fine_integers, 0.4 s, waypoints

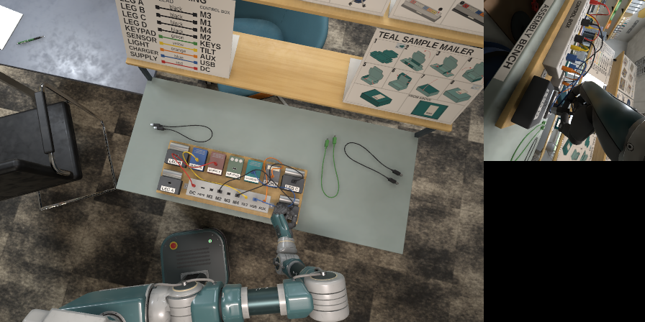R 267 -519 954, 59 -66 -46, 74 68 -3, 1, tips 15 35 106, 19 57 109, 7 46 62, -10 43 55, -22 42 50. Base. Camera 274 -339 2155, 16 -1 -99, -12 -99 -1
26705,-51859,95437,8241,19208,-5370,132,1494,3523,10620,1882,5739,10949,665,4570,6210,-1011,4332,5513,-2213,4206,5010,0,0,0

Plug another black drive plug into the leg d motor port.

26737,-51835,97147,8232,19204,-5359,0,1862,4823,10015,2072,4344,10048,669,4535,6193,-1016,4382,5447,-2133,4208,5013,-2,1,4
